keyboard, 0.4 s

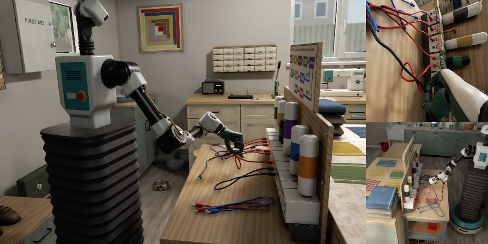R 254 494 1420, 28 82 -50, 88 -1 47, 0, tips 17 38 106, 19 54 108, 7 46 62, -10 44 55, -22 42 50. Base. Camera 593, -1 22 98, 100 4 0

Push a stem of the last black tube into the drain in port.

> d55 f7 w3 i1 q26 j1 thumb 2 9 -8 index 2 -7 -8 middle 0 -1 1
